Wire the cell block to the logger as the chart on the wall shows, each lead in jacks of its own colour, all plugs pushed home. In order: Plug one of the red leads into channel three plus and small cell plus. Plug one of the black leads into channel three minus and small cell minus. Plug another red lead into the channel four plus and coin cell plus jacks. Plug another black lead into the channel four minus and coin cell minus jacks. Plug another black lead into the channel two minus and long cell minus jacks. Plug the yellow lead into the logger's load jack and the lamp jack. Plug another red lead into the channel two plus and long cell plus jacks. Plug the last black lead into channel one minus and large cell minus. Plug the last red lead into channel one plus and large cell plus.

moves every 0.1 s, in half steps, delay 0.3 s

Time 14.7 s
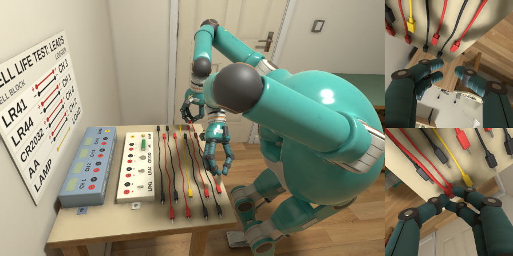C534 R507618443492600504410491542000t500493644i512513647m488499643e524540511 L530617367511567427585532541017t500518645i512484646m488484646e523539345

hold
hold
hold
L498518492500490500500e500500500
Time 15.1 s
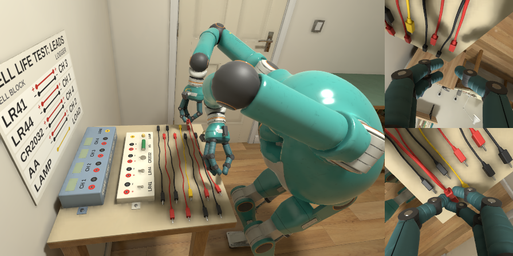C534 R506617441492598483412501548000t500493644i512513647m488499643e532545521 L530617368511566425585533541017t500518645i512484646m488484646e523540347

L494534482500480500500e500500500
L493542481500476500500e495512496
L495542484502478499500
L497534490502488499500
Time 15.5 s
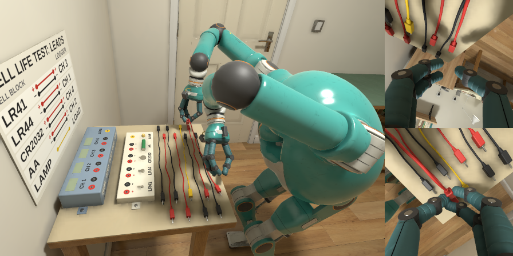C534 R506617441492598482412501548000t500493644i512513647m488499643e532545521 L530619367513566426584533543017t500518645i512484646m488484646e523540347

L500522496
R500500500 L500510500
L500506500
Lt500501501
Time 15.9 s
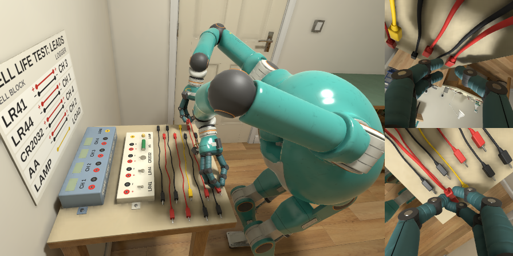C534 R506617441492598483412501548000t500493644i512513647m488499643e532545521 L529627364524566429577532555017t500518645i512484646m488484646e521544346

Lt500502501
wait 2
Lt500497501i500504500m500504500
hold
Lt500497501i500504500m500504500
Lt500496500i500504500m500504500
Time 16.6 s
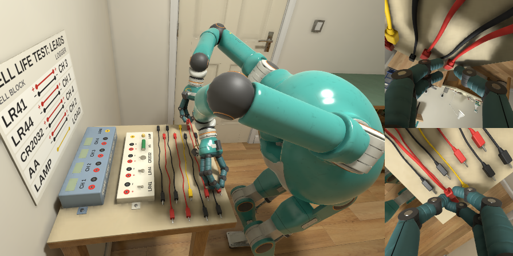C534 R506617441492598483412501548000t500493644i512513647m488499643e532545521 L530628364524566429577532555016t500516645i512484646m488484646e521545346

L500504500t500496500i500505500m500504500
Lt500498500m500504500
Lt500501500i500501500m500504500
Li500500499m500504500
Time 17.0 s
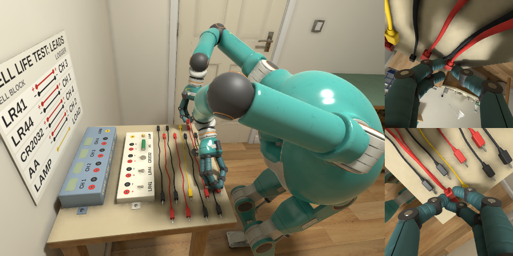C534 R506617441492598483412501548000t500493644i512513647m488499643e532545521 L529628364524566429577532555008t500512645i512487647m488488646e521545346

Lt500501500m500504500
Lm500505500
Lm500505500
Li500500501m500505500
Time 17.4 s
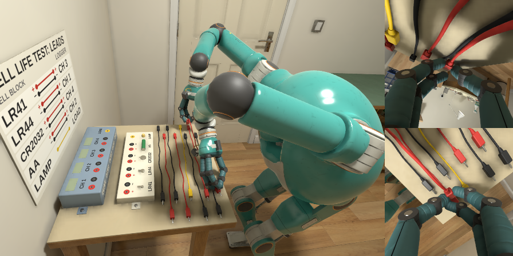C534 R506617441492598483412501548000t500493644i512513647m488499643e532545521 L529628364524566428577533555005t500512645i512487647m488493646e521545346

Lt500494498i500505499m500504498
Lt500482491i500515494m500512493
Lt500472483i500524489m500520487
Lt500472482i500526487m500520487
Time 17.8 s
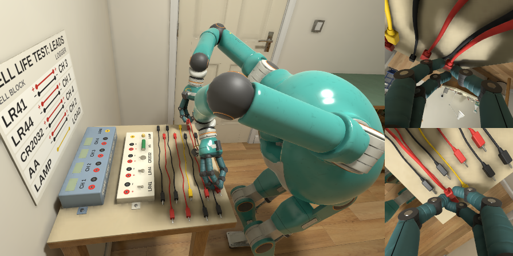C534 R506617441492598483412501548000t500493644i512513647m488499643e532545521 L530628364524566428577532555002t500511645i512486646m488498647e521545346

Rt500509496i500481491
hold
hold
L500504500
